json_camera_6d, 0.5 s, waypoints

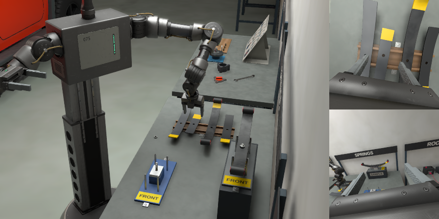R -450 -99 1399, 98 15 -12, -17 42 -89, 110. L 156 18 2163, 10 70 71, 94 17 -30, 84. Camera 1169, 0 -87 -49
{"right": {"position": [-0.450, -0.099, 1.399], "rotation": [0.079, -0.894, -0.441, -0.174, 0.423, -0.889], "gripper": 0.110}, "left": {"position": [0.156, 0.018, 2.163], "rotation": [0.331, -0.697, 0.636, 0.938, 0.171, -0.301], "gripper": 0.084}}

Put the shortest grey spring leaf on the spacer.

{"right": {"position": [-0.450, -0.098, 1.398], "rotation": [0.079, -0.893, -0.442, -0.176, 0.424, -0.888], "gripper": 0.110}, "left": {"position": [0.162, 0.038, 2.188], "rotation": [0.299, -0.703, 0.645, 0.950, 0.155, -0.272], "gripper": 0.084}}
